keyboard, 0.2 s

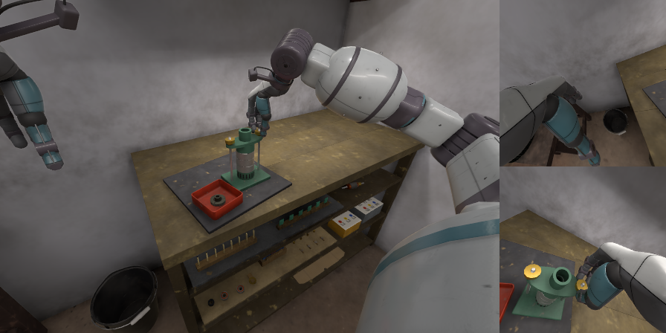R 33 265 654, 0 100 0, -38 0 92, 18, tips 19 37 153, 35 77 154, 8 75 154. L -361 166 330, 0 100 0, 79 0 -61, 119, tips 22 14 152, 30 -130 154, 6 -130 154. Camera 449, 0 53 85, 100 0 0

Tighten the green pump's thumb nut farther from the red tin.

R> x14 thumb -10 -25 9 index 3 13 5 middle 0 11 5
